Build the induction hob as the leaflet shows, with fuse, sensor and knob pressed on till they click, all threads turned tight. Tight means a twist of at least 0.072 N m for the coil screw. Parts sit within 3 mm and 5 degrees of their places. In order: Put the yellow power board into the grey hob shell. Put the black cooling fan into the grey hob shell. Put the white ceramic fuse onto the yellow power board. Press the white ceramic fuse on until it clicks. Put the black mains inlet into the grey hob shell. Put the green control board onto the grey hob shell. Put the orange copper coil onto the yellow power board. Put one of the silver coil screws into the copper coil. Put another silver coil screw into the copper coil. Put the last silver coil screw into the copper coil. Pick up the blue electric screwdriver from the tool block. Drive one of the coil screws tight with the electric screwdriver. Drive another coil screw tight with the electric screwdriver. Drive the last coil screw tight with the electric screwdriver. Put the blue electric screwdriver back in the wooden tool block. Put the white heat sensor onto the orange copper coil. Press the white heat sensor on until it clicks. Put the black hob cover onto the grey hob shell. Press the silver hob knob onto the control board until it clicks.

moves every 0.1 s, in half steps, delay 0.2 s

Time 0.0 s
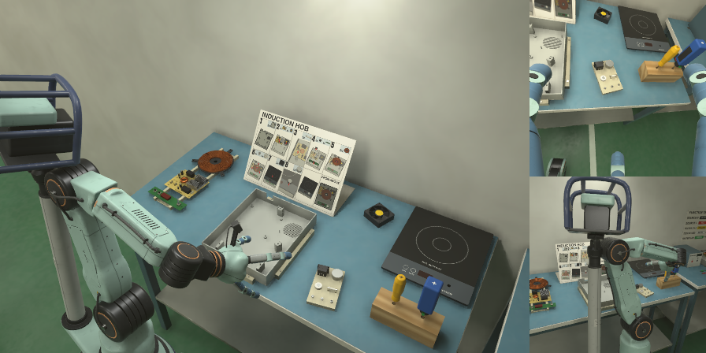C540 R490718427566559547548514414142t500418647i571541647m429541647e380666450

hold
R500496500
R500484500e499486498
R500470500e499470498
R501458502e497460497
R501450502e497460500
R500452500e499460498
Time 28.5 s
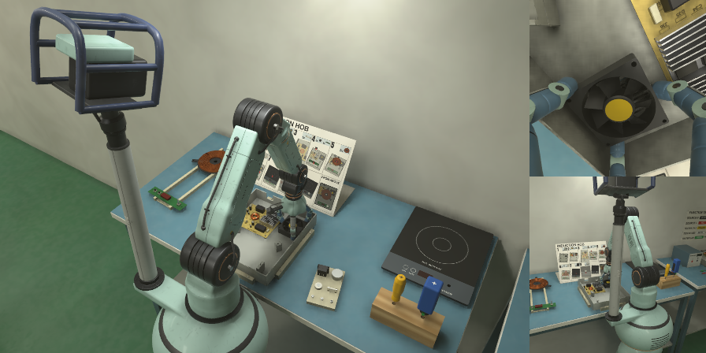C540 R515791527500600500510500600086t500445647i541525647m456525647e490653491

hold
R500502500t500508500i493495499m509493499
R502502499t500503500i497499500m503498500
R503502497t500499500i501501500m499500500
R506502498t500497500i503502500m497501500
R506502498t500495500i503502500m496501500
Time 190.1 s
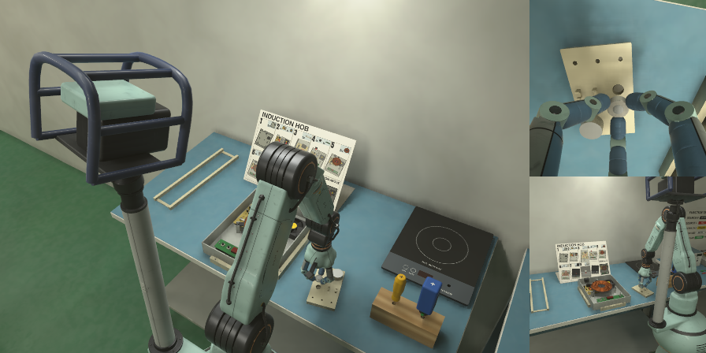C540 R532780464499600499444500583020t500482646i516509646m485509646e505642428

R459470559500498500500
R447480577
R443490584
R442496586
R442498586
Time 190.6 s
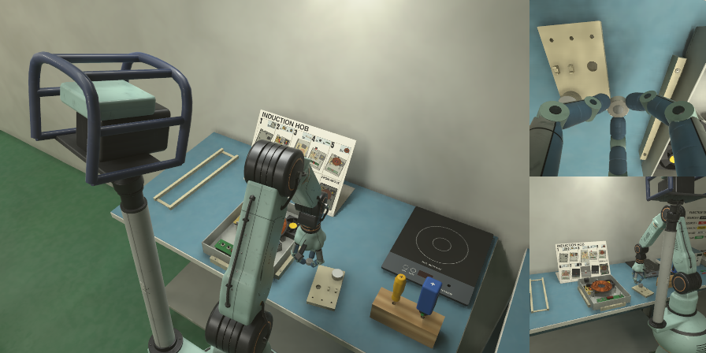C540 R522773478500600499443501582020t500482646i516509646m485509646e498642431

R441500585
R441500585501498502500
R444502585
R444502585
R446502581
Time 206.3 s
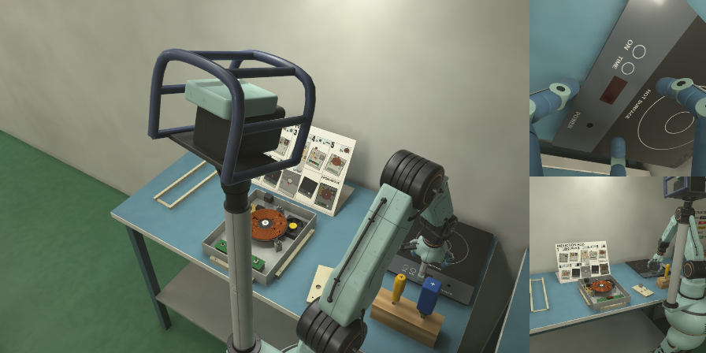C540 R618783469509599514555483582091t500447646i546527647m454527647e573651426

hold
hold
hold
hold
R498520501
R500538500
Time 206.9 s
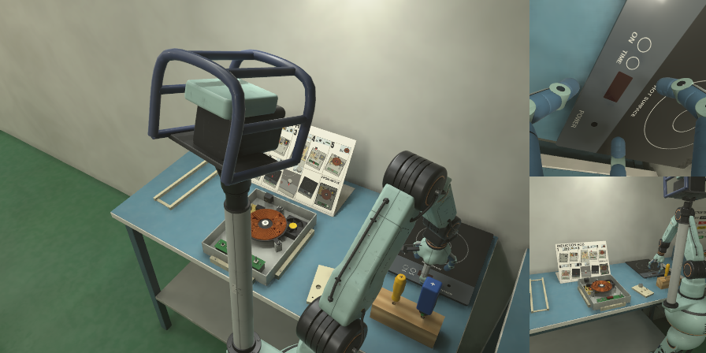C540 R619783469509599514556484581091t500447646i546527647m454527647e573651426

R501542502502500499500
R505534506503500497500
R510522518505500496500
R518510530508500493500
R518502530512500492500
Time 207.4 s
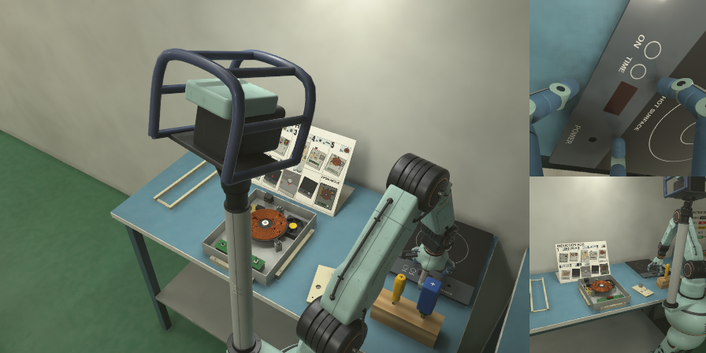C540 R619792470510598515556482581091t500447646i546527647m454527647e577657430

R515500524512500492500t500505501
R514502519t500507501
R515502521t500509501
R517504523503500497500t500511501
R517502523t500512500
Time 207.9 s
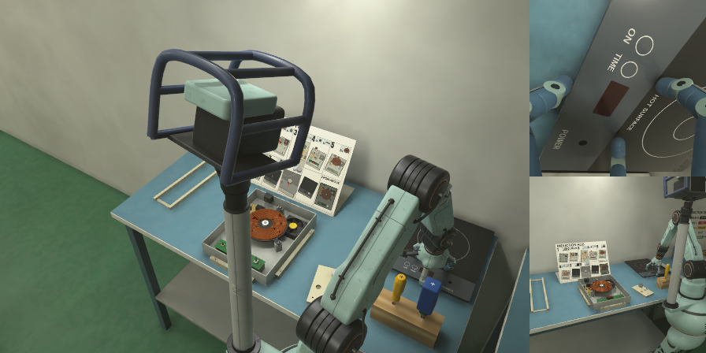C540 R623792476514597521555475580095t500440646i546527647m454527647e578659432

R514496519t500515500
R512490516t500519500
R510482515t500522500
R510476515t500526500
R510474512t500529500
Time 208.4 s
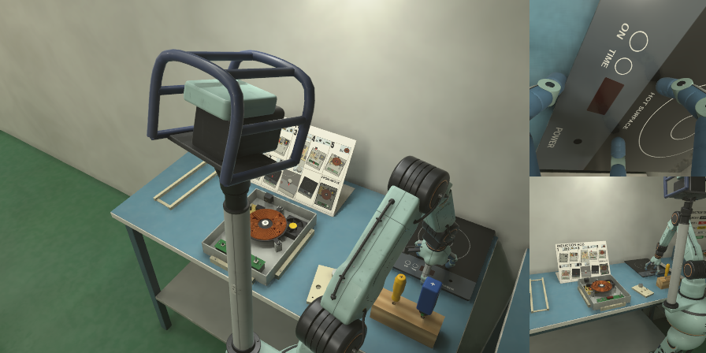C540 R624791478514597521555475580099t500434646i546527647m454527647e578659432

R510476512t500531499
R512484514t500534498
R512490514t500535497
Rt500538497
Rt500539496
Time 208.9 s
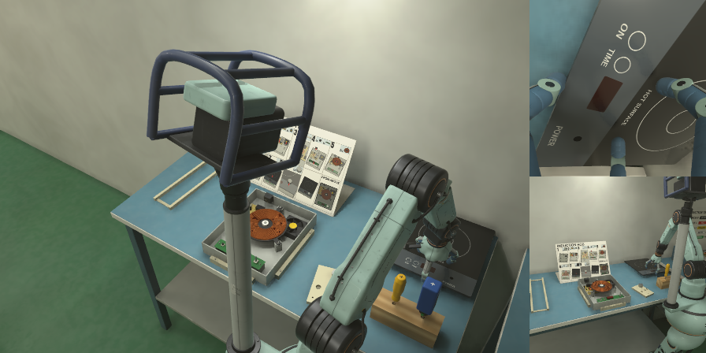C540 R624787478514597521555475580099t500435646i546527647m454527647e576657431

Rt500540495
R514488519t500541494
R515478521t500542494
R518462524
R519448526506502495500
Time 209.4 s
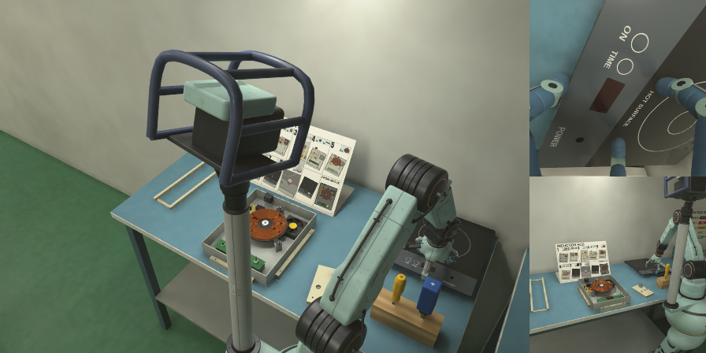C540 R624786477514597521555475580097t500438646i546527647m454527647e575656430

R523434530509502492500
R523428533511500491500
R519430528510500494500t500524495m500498500
R518432524509500495500t500508498
R515426521508500493500t500497502
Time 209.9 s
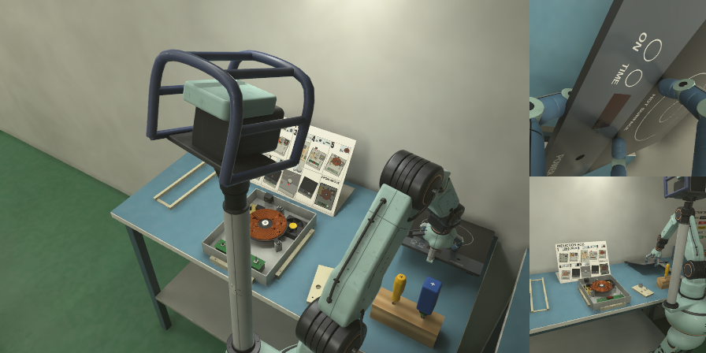C540 R627771482518595526554468578074t500472642i546528647m454528647e570648425

R515426521508500493500t500490503
R514436519509500495500t500486504
R513448518507500496500t500486503
R510462512t500487501
R507476508502500499500t500490500
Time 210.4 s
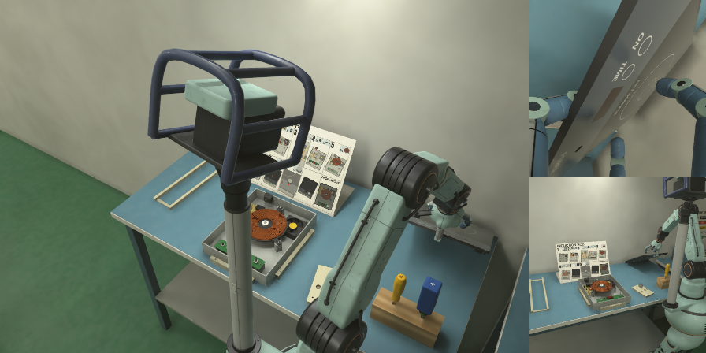C540 R631755488523592533552460575079t500464645i546527647m454527647e565644420

Rt500493500
R501496502t500496500
hold
hold
R501492504500500500500
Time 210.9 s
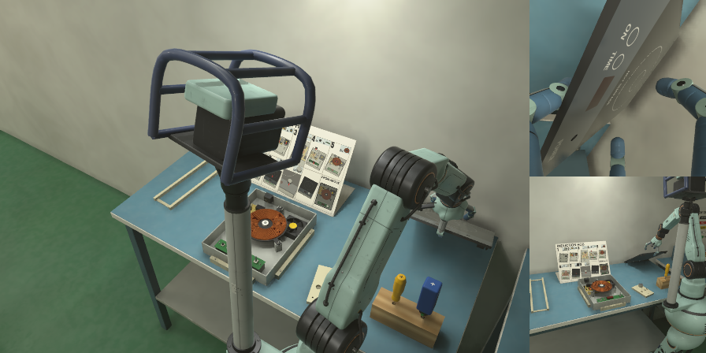C540 R633749490524590535551457574092t500444647i546527647m454527647e564643419

R505482509502500499500t500502500
R512468516503500497500t500503500
R517454525506500498500t500504500
R523444536506500498500
R528440542503500497500t500504500
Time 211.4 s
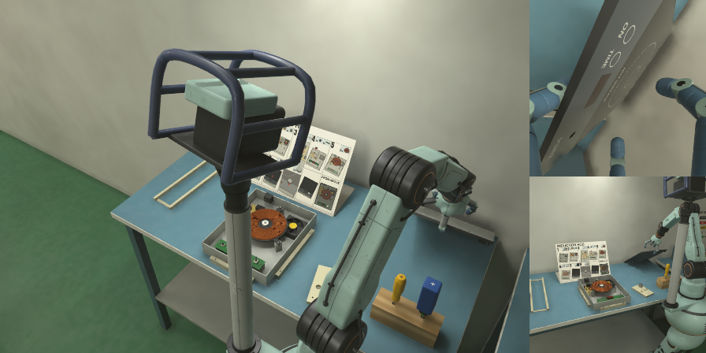C540 R634745492526589537551455573092t500444647i546527647m454527647e564643419

R533442548t500504500
R534446552497500503500
R536450554495500504500t500504500
R538454557494500502500
R542458561494500502500t500504500
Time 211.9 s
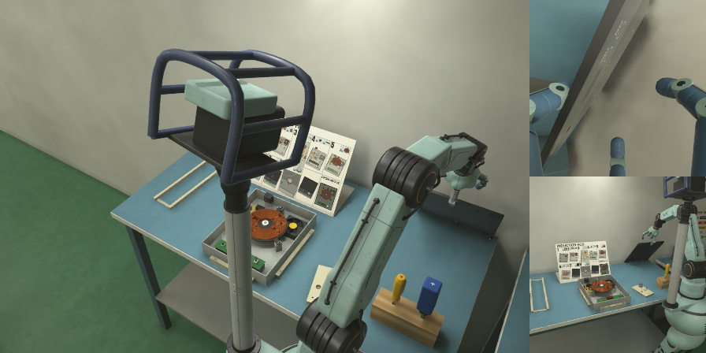C540 R644728506526589538551454573091t500446647i546527647m454527647e568647424

R541464563495500504500
R541468560497500503500
R541472560497500503500t500503500i498499500m502499500
R534480552t500501500i496498500m504498500
R527488543503500497500t500502500i498499500m502499500
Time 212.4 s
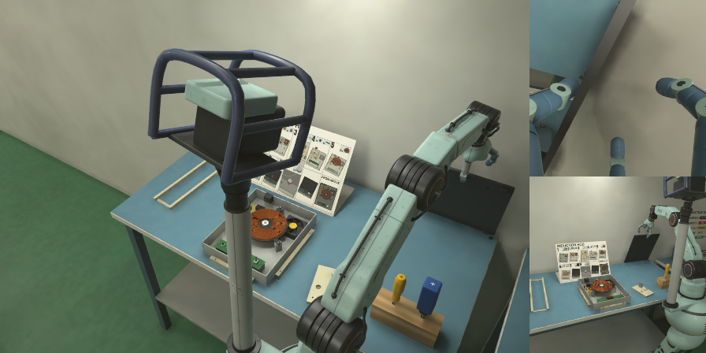C540 R655719522522592533552460576090t500447647i546526647m454526647e580667439

R515494524t500511499i488493499m512493499
R504500505500500500500t500520497i477487495m523487495
R498502494498500501500t500522496i474485493m526485493
R495504491497500503500t500521494i476486490m524486490
R494502490t500509498i491494497m509495497
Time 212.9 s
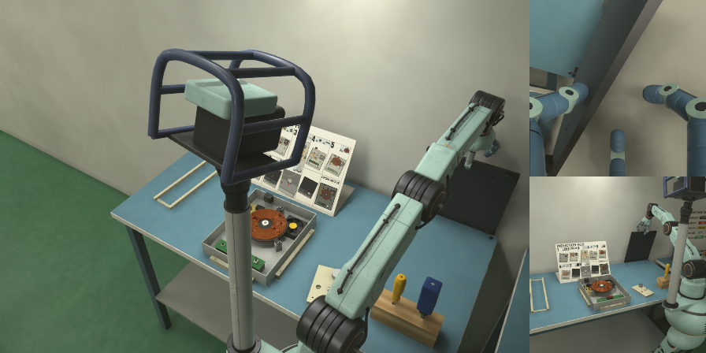C540 R658718527522592533552460576054t500461645i528516644m471516644e585681445

R494506490t500506499i495497499m505497499
R494504490t500498501i504502503m496502503
R494506490t500502499i499500500m501500500
R494514490t500498500i502502501m498502501
R495524491t500504499i496498498m504498498
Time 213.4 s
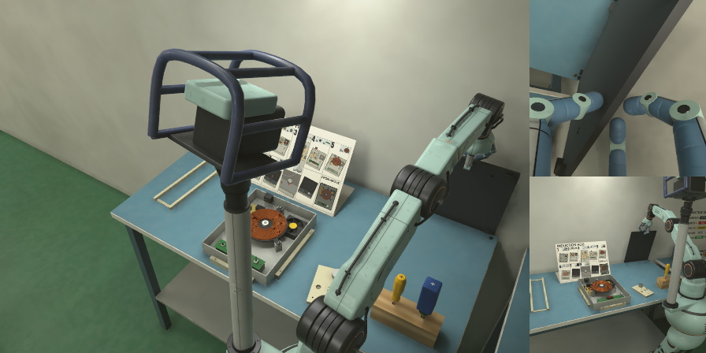C540 R656719524521592532552462576024t500473643i515508640m485508640e583674443

R496532495t500504499i496497498m504497498
R500536500t500524492i480488489m520488489
R504538505t500522492
R506538510t500518493i485492492m515492492
R509548513t500515495i486490491m514490491
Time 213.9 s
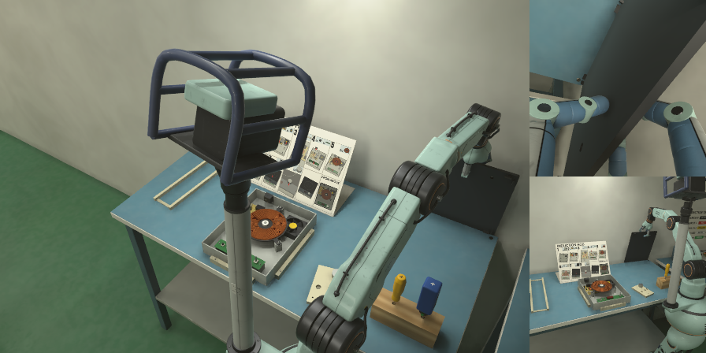C540 R656727523522592532552461576004t500486639i506505637m494505637e581669440

R512554516t500515495i484488490m516488490
R509542513t500516494i482486487m518486487
R505528509
Rt500517492i481486485m519486485
hold
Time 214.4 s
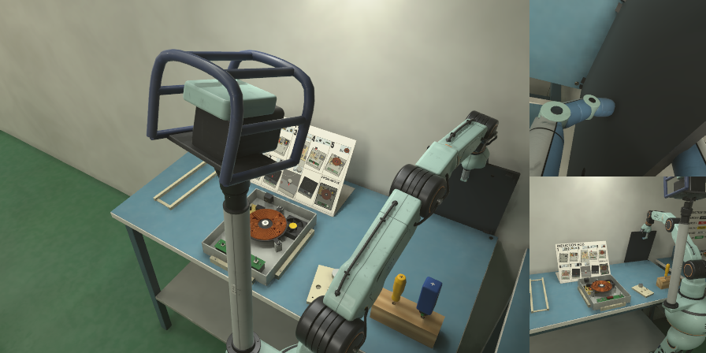C540 R657733524521592532553462576003t500488641i505506640m494507640e583673442

hold
hold
R501512502
R496504493
R492494488
